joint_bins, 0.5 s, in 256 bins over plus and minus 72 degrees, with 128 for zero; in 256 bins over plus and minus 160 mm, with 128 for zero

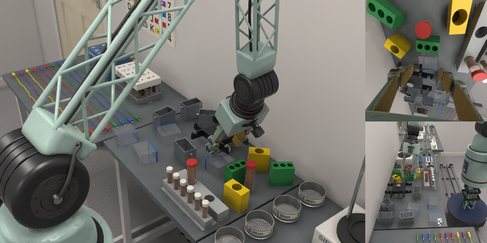R joints -5 42 130 -82 -26 4, 649 205 116, 14 45 -88, -99 11 -10, 85. Torso joints 155. Camera -90 -620 913, 48 69 -54, 82 -57 1

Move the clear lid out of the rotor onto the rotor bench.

131 136 117 92 120 150 123 128
